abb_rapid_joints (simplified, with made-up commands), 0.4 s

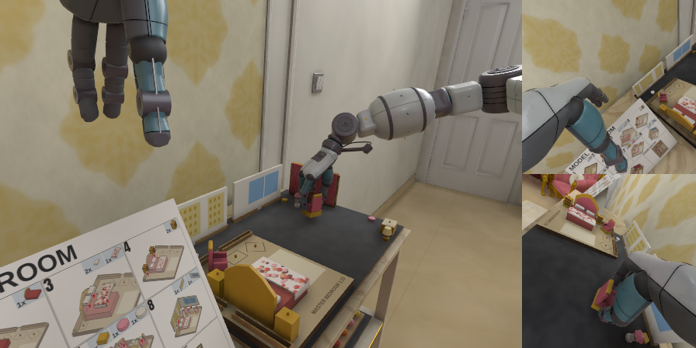R joints 123 52 -112 99 -57 42 124, 709 -165 876, 1 4 -100, 13 99 4, 24, tips 21 26 153, 22 87 155, 9 54 80. L joints 90 108 -32 132 98 -74 33, 463 451 1229, 0 0 -100, -100 0 0, 119, tips 22 14 152, 30 -130 154, 6 -130 154. Torso joints 423. Base. Camera 130 564 1287, 70 -63 -34, -65 -76 5
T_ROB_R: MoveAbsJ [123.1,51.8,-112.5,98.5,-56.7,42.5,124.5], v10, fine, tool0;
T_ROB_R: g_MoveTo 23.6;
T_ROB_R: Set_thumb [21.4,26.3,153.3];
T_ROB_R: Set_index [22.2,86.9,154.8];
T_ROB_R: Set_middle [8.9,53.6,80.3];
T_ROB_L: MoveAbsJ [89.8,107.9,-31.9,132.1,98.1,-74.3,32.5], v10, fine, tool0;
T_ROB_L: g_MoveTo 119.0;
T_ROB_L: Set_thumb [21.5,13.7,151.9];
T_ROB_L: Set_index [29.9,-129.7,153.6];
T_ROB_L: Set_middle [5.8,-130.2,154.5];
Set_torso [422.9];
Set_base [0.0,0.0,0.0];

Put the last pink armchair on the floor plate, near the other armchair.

T_ROB_R: MoveAbsJ [119.9,40.9,-106.3,88.7,-48.2,65.0,96.5], v150, fine, tool0;
T_ROB_R: g_MoveTo 9.1;
T_ROB_R: Set_thumb [22.5,42.6,150.3];
T_ROB_R: Set_index [24.3,71.6,151.5];
T_ROB_R: Set_middle [8.9,54.7,78.8];
T_ROB_L: MoveAbsJ [89.9,108.1,-32.2,132.2,98.1,-74.0,32.5], v10, fine, tool0;
Set_torso [424.0];
Set_base [-0.1,0.0,0.0];
